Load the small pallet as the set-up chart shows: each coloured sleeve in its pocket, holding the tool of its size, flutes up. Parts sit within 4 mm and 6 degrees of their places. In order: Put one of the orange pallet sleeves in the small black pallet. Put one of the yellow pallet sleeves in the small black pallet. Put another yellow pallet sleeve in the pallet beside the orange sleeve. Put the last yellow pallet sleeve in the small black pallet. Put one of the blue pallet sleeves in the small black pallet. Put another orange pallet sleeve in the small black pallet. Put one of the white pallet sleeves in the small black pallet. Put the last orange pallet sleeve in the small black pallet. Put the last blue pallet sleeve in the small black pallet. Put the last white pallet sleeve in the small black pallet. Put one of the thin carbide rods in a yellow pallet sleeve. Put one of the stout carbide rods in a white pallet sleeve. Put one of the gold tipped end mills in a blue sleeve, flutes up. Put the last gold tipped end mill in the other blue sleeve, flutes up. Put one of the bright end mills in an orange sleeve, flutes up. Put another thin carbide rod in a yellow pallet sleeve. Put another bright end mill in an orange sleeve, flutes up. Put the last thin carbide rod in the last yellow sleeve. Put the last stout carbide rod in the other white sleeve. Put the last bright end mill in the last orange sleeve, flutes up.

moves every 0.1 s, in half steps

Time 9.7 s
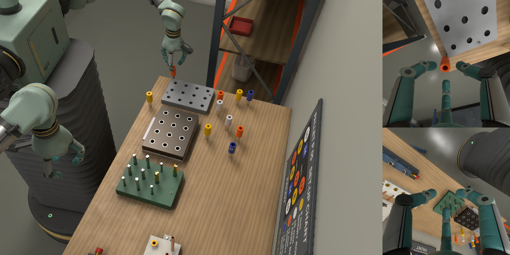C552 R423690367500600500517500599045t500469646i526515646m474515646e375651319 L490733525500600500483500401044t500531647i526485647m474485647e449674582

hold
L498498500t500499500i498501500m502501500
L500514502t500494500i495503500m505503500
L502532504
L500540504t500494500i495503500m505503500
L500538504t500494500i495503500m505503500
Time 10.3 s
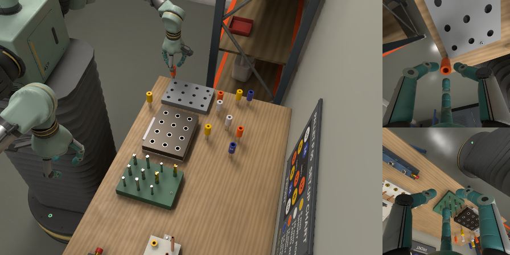C552 R423689367500600500516500599045t500469646i526515646m474515646e376651319 L491737525500600500484500401033t500525647i521488647m479488647e449676582

L498526502t500494500i495503500m505503500
L498516500t500494500i495503500m505503500
Lt500494500i494503500m505503500
Lt500497499i494503499m506503499
Lt500496498i494504497m506504497
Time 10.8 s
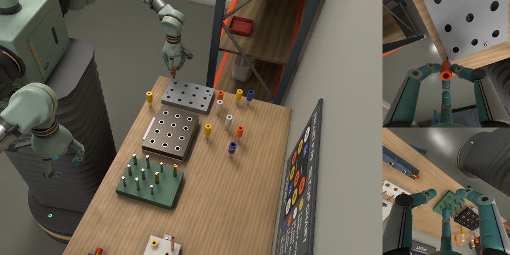C552 R423689367500600500516500599045t500469646i526515646m474515646e376651319 L491740525500600500483500401021t500518647i516490648m483490648e449678581

Lt500492496i489507494m511506494
L498496502t500488494i485509491m515509491
L498488500i486508492m514508492
L498464498t500489495
L497440490i486507492e511480495
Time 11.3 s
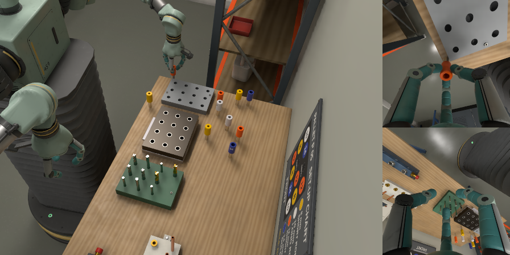C552 R423690367500600500517500599045t500469646i526515646m474515646e376651319 L491739525500600500483500401019t500518646i516492647m485491647e449677582

L495414468e524474483
L492406441e542470463
L490420405
L487444379
L485468361
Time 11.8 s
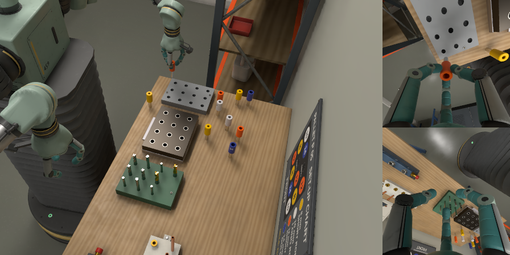C552 R423689367500600500517500599045t500469646i526515646m474515646e376651319 L490724513500600500483500401019t500518646i516492647m485491647e457672574

L484482355
L484488351
L484490351e564512370
L482490355e556512367
L483494361e546512368
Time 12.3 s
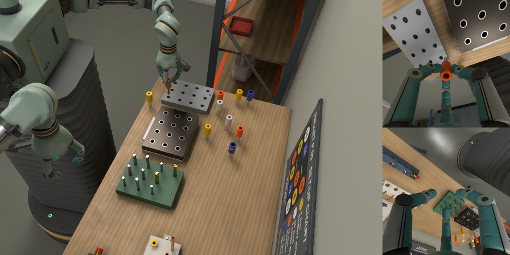C552 R423690367500600500517500599045t500469646i526515646m474515646e375651319 L487722486500600500483500401019t500518646i516492647m485491647e470674551

L485506383e532516388
L488522411
L492532447
L493534475
L497524492
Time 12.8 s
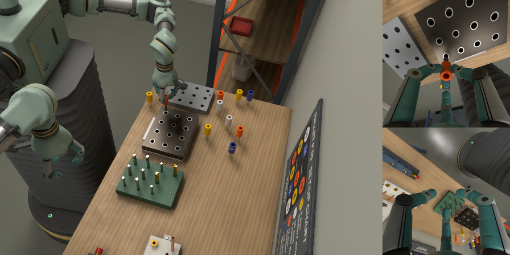C552 R423690367500600500517500599045t500469646i526515646m474515646e376651319 L485726466500600500484500401019t500518646i516492647m485491647e474677535

hold
L498502502i485506493m513509493
hold
hold
L498498502
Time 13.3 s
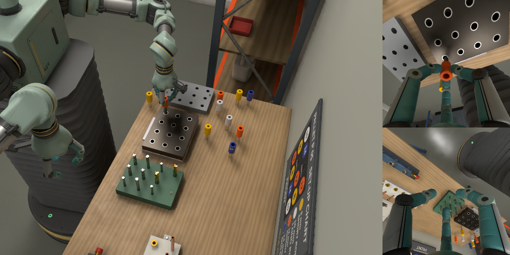C552 R423690367500600500516500599045t500469646i526515646m474515646e376651319 L485728466500600500483500401019t500518646i515491647m485491647e474679535

L500502504
L501506506
L501510506
L500510504e500500500
L500512502e502494498
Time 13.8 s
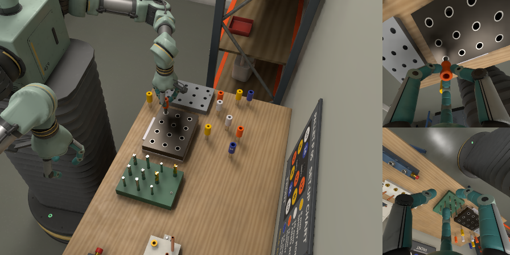C552 R423690367500600500517500599045t500469646i526515646m474515646e376651319 L485730466500600500484500401019t500518646i515491647m485491647e474679535

L498510502
L498512502
L498510502
L498512502
L498512502
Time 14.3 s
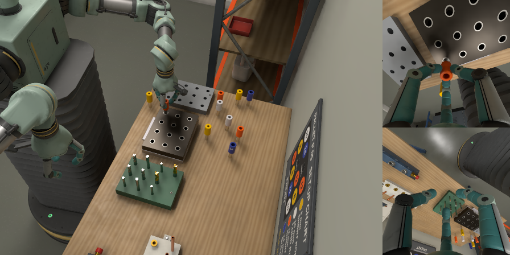C552 R423690367500600500516500599045t500469646i526515646m474515646e376651319 L486733466500600500484500401019t500518646i515491647m485491647e474679535

L498512502
L498512502
L498510502
L498508502
hold
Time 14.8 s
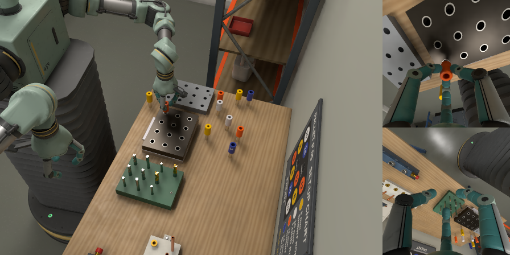C552 R423690367500600500516500599045t500469646i526515646m474515646e376651319 L486735466500600500483500401019t500518646i515491647m485491647e473681535

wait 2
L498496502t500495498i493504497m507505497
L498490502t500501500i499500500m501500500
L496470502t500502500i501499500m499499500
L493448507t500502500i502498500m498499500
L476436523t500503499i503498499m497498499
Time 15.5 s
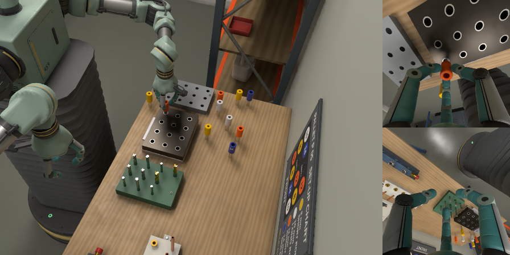C552 R423690367500600500517500599045t500469646i526515646m474515646e376651319 L486732466500600500483500401023t500520647i517490647m483490647e474679535

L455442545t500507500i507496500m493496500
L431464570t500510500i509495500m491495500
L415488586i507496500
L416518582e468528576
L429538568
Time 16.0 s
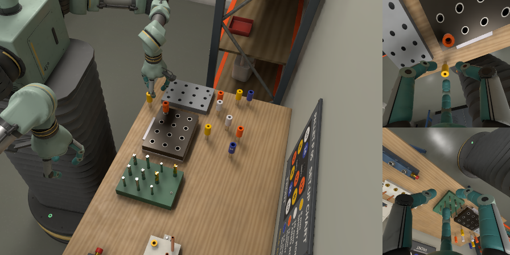C552 R423690367500600500516500599045t500469646i526515646m474515646e376651319 L474726478500600500483500401043t500530646i526485647m474485647e471676548

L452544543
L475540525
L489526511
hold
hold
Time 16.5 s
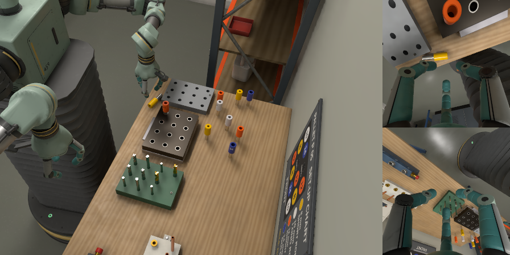C552 R423690367500600500517500599045t500469646i526515646m474515646e376651319 L468733483500600500484500401044t500530646i526485647m474485647e467682553

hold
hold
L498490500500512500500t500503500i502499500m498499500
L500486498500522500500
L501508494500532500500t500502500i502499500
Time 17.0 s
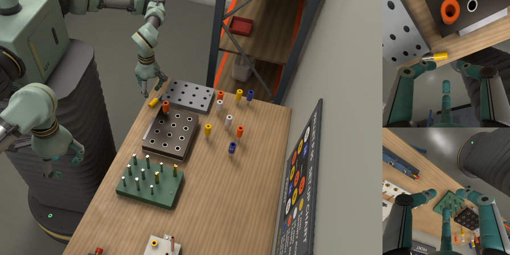C552 R423690367500600500516500599045t500469646i526515646m474515646e376651319 L468733483500600500479500402048t500532646i527484647m473484647e468681553

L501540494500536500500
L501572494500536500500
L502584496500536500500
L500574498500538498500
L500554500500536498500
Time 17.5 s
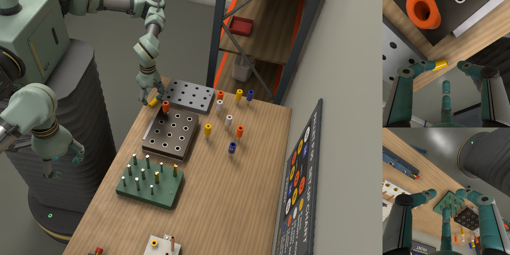C552 R423690367500600500517500599045t500469646i526515646m474515646e376651319 L469743482500600501459500409049t500533646i528484647m472484647e467685552

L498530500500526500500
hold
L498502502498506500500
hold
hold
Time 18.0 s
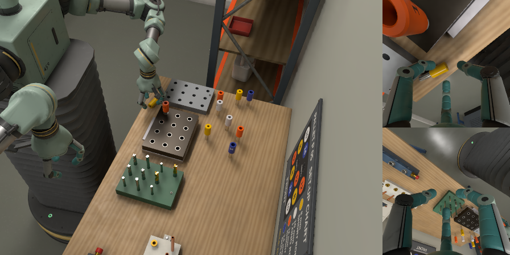C552 R423690367500600500516500599045t500469646i526515646m474515646e376651319 L469748482500600500446500416049t500533646i528484647m472484647e467686552

L498498502
L498500502
L500502500500498500500
L500510500e496514496
L500518502e492522497
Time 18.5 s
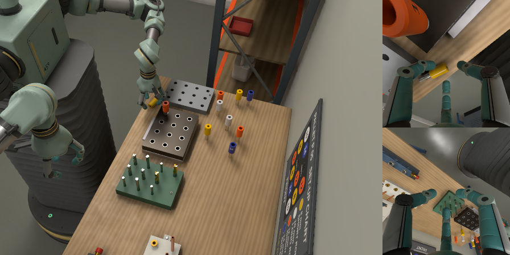C552 R423690367500600500516500599045t500469646i526515646m474515646e376651319 L469749482500600500446500416049t500533646i528484647m472484647e466687552

L498526502e492522497
L498530502e492522499
L498526502
L498518502
hold
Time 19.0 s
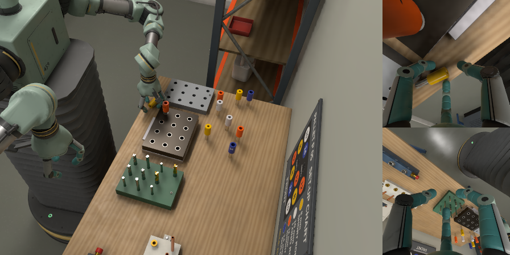C552 R423690367500600500516500599045t500469646i526515646m474515646e376651319 L469754482500600500447500416049t500533646i528484647m472484647e465691552

hold
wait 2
Li497502501m503501501
hold
hold
Li497502501m503502501
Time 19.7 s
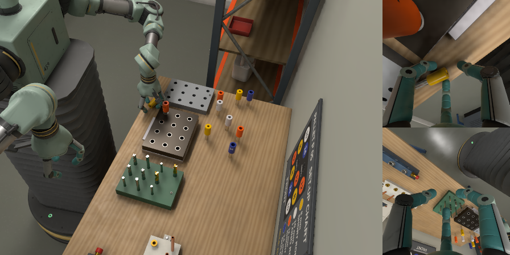C552 R423690367500600500517500599045t500469646i526515646m474515646e376651319 L469755482500600500446500416046t500533647i526485648m474485648e465691552

Li497502501
Lm503502501
Li497502501m503502501
Li497502501
Lm503502500
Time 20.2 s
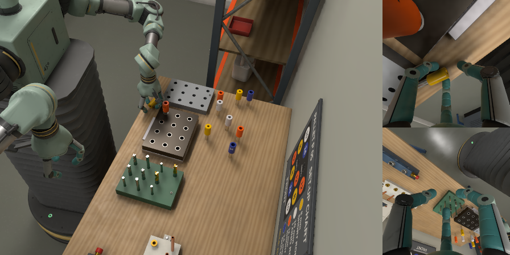C552 R423690367500600500516500599045t500469646i526515646m474515646e376651319 L469755482500600500446500416040t500533647i522488649m478487650e465691552

Li497501500m503502500
Li497501500m503502500
Li497502500m503502500
Li497502500m504502500
Li496502500
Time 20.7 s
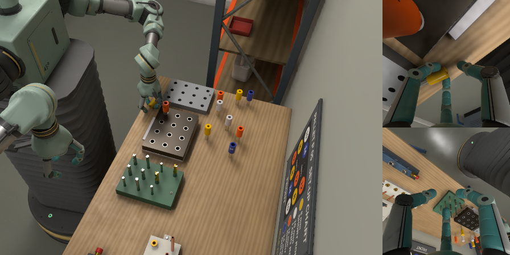C552 R423690367500600500516500599045t500469646i526515646m474515646e376651319 L469755482500600500447500416035t500533646i519489650m481489650e465691552

Lm504502500
Li496502500m505502499
Li495502499
hold
hold
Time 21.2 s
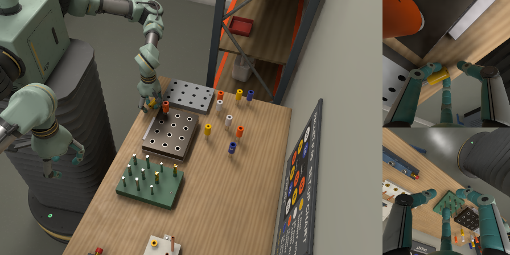C552 R423690367500600500516500599045t500469646i526515646m474515646e376651319 L469755482500600500447500416033t500533646i518490650m482490650e465691552

hold
L498492502m505500499
L498486502
L498480502
L498478502
L498478502m505501498
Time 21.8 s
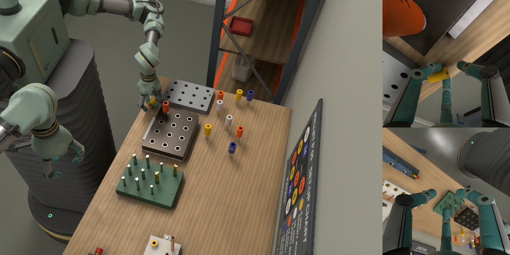C552 R423690367500600500516500599045t500469646i526515646m474515646e376651319 L469752482500600500446500416033t500533646i518491650m482490651e465690552

L498478502
L498478502
L498478502
L498470502
L498460502
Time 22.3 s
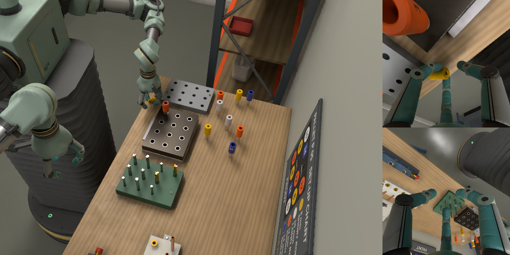C552 R423690367500600500516500599045t500469646i526515646m474515646e376651319 L469748482500600500447500415033t500533646i518491650m482490650e466687552

L498452502
L498450502
L498450502
L498452500
L498464500
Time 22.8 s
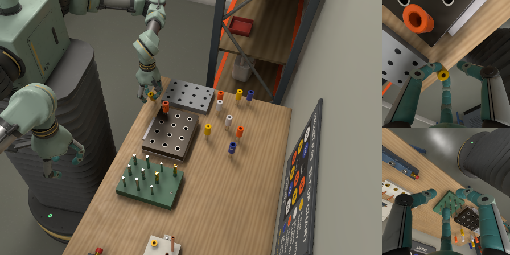C552 R423690367500600500516500599045t500469646i526515646m474515646e376651319 L469740482500600500446500416033t500533646i518491650m482490650e468682552

L498478502
hold
hold
hold
hold
